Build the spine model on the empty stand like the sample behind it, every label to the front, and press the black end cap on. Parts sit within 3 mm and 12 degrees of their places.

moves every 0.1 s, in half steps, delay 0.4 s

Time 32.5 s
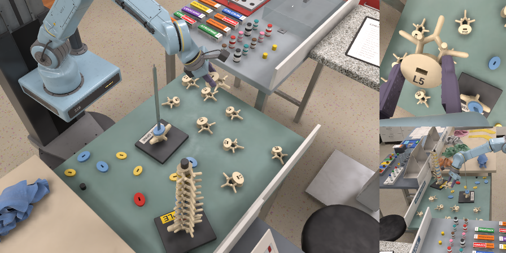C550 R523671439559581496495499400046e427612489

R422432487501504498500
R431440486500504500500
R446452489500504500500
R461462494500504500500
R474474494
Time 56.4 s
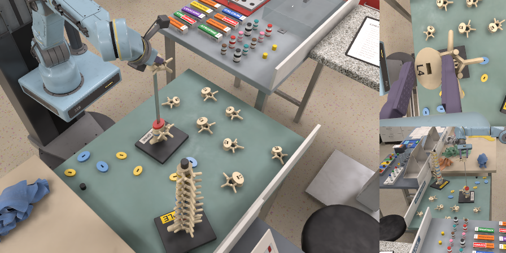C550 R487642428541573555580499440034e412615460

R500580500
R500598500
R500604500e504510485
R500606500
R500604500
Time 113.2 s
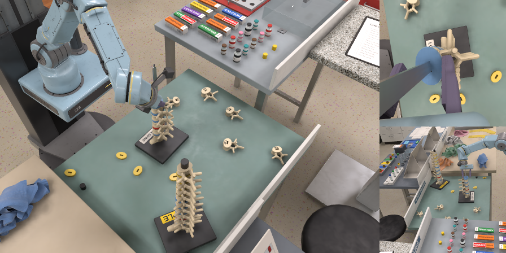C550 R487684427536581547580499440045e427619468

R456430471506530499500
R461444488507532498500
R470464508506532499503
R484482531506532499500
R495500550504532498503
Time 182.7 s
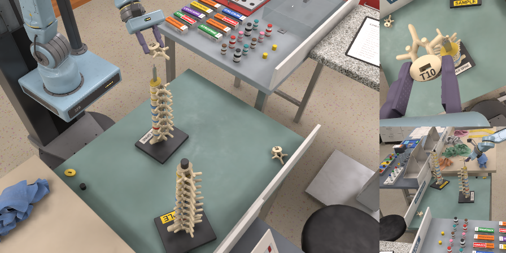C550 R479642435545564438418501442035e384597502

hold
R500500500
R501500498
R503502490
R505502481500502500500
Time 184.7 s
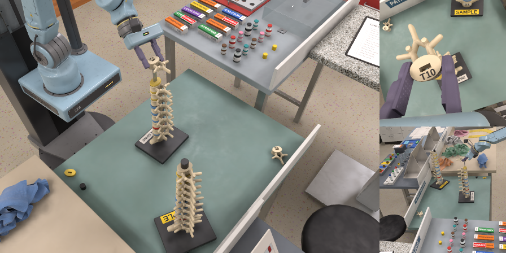C550 R480646426547563438420500440035e389598499

R500548500
R500542500
R500528500
R500518500500500500513
hold
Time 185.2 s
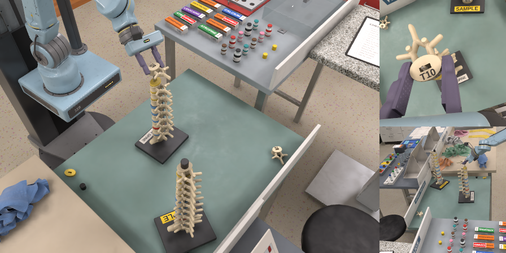C550 R480655426547563438420500440035e391598498

hold
hold
hold
hold
R493496502
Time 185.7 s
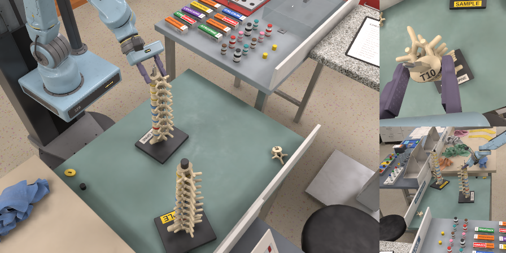C550 R480660426547563438420500440048e392598497

R486490507
R483480514
R481476520500502500500
R472482521502514501500
R466490516502526501500
R453500510503538500500
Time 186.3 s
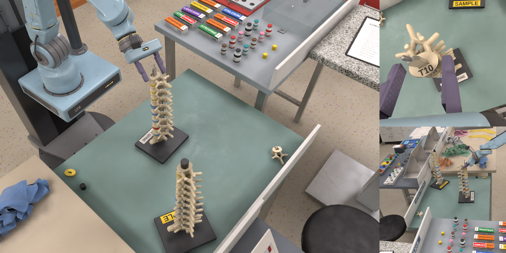C550 R478658427547563438420500440048e389598499

R438510508503546500497
R432518506503550500500
R433522502503550500500
R432528498504552501500
R433534496504552501500
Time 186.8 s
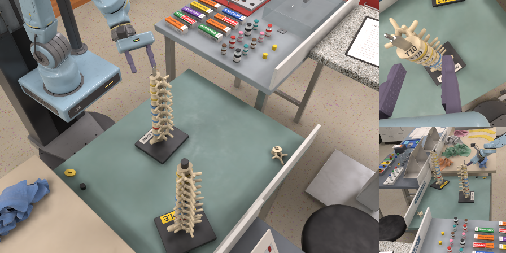C550 R466656431529565429407501464048e383597502

R437540492504552501500
R438546487506552499496
R443556481507552501500
R445566475507552501495
R451576465508552499500
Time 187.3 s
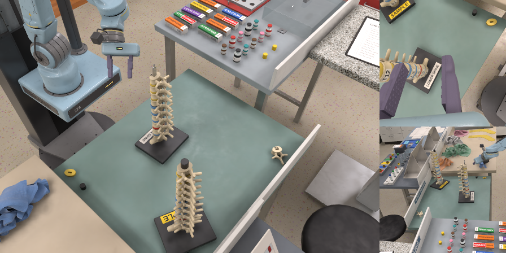C550 R448665431493568427401502512045e385597502

R454580459510550498500
R457586451508550496500
R459588450505550497500
R461592447504550495500e578542432
R464590446505548494500
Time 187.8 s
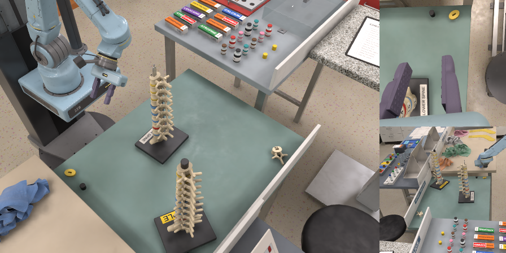C550 R434683423462573444418501557040e400601492

R463586448504548493500
R463588448502548494500
R464584452502546494500
R466578459499542494500
R470564467499534494500
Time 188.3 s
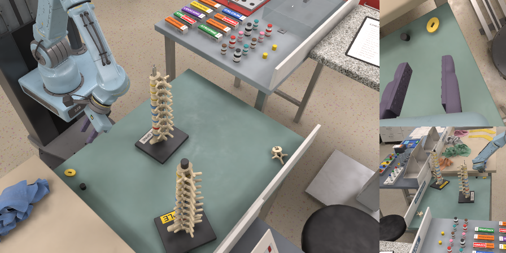C550 R423708408445578470452500588040e418612472

R478546479501524496500
R485530487500514497500
R491520495500508497500
hold
hold
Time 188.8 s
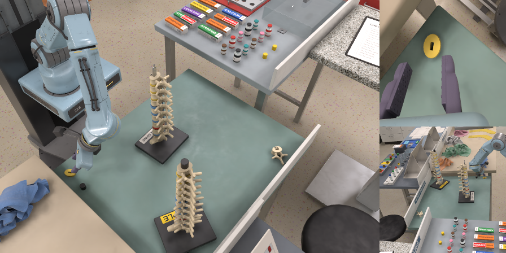C550 R415727398441581491486501599040e425626454

R500500500500500500500
hold
hold
R494506501
R488514498500498500500
R484522497
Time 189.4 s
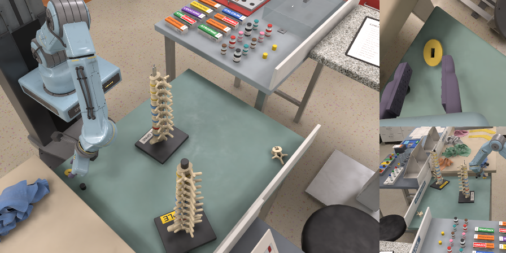C550 R413730397442581494490501600040e424627451

R483526499500498500500
R484522500
R490512499
R496506499
R498502499
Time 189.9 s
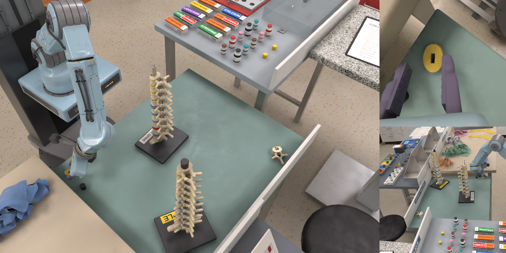C550 R411733397442581493489501599040e425629449

hold
R500500500500500500460
R500500500
hold
hold
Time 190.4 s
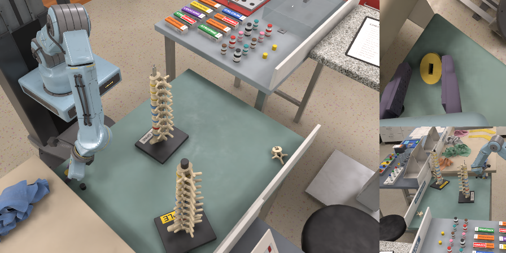C550 R409736397442581493489501599040e425630448

hold
hold
R500498500
R503488500500498500500
R507472501500494500500
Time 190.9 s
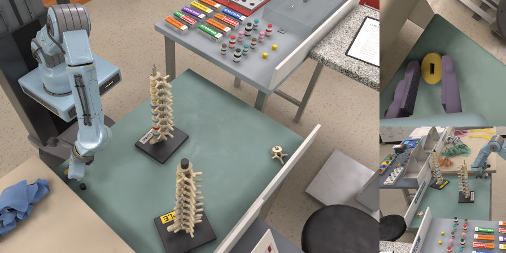C550 R409736397442581493489501599027e425630448

R517448504500486500500
R530428507500480500500
R545414512500474500500
R552410512500472500500
R560408516500470500500
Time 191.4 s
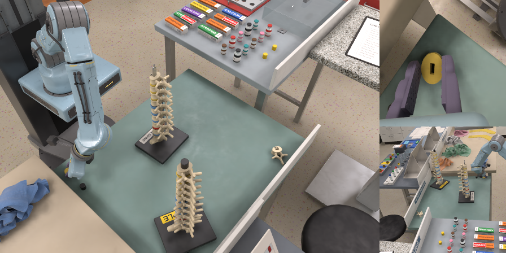C550 R410731397442581491485501599027e423626452

R561410517500470500500
R561412517500470500500
R561412520500470500500
R562412523499470502500
R562414523499472502500
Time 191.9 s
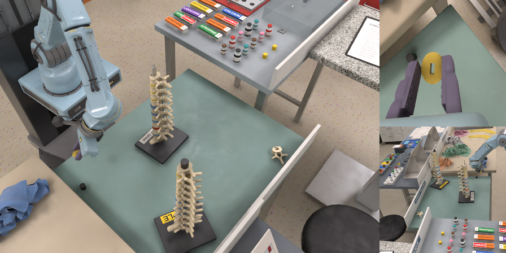C550 R423707401447581476460501592027e418614468

R565412525500472500500
R564416527500472500500
R565414528499470502500
R565414528499470502500
R565418528500472500500
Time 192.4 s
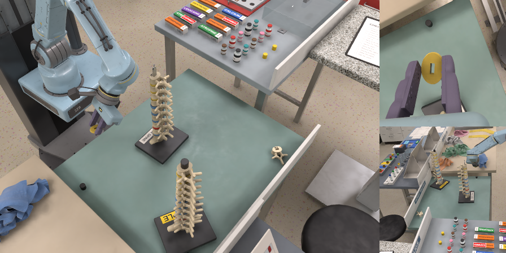C550 R440683407455581462437502577027e412607480

R565418528500470500500
R564424530502470501500
R556432526502474501500
R547446521500480500500
R534460515501484498500
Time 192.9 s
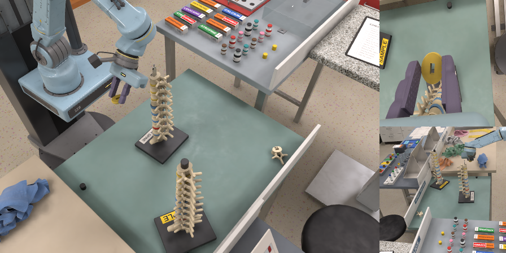C550 R458659415468581450418502557027e410604487

R522474511501490498500
R512484507500494500500
R506494502
hold
hold
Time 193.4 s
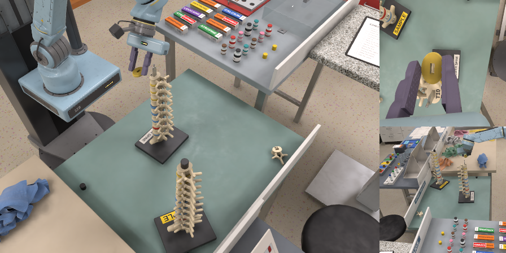C550 R471644421479581445408501538027e412605489

R500500500
R502500501
R508500509
R516502521
R526502532500502500500
R530502536
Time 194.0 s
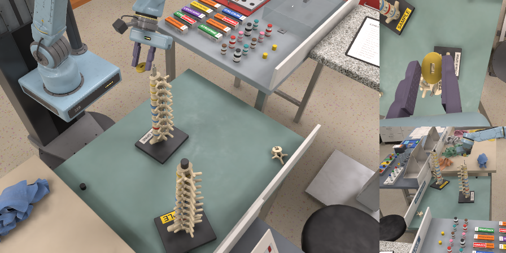C550 R472642421479581445407501537027e412605489

R524506528
R514510517
R506512505
R503514503
R500512500
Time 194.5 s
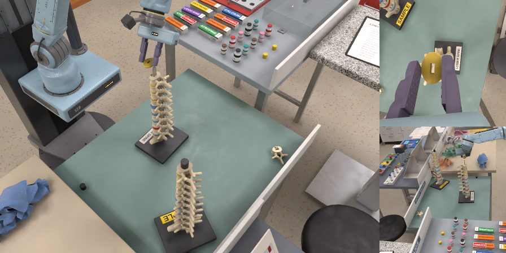C550 R478643428479581445407501538027e415606491

R500508500
hold
R500502500
hold
hold
